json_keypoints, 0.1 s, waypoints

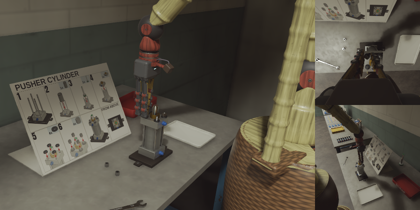R 433 273 180, 0 0 -100, 37 -93 0, 22. Base. Camera -470 909 641, 74 -56 -37, -58 -81 9
{"arm": {"points": [433.6, 272.7, 300.2, 425.4, 292.3, 180.3, 441.1, 253.2, 180.2]}, "base": [0.0, 0.0, 0.000]}

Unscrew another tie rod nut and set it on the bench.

{"arm": {"points": [433.2, 273.4, 300.3, 429.8, 286.1, 180.2, 437.1, 259.9, 180.3]}, "base": [0.6, -0.5, 0.000]}
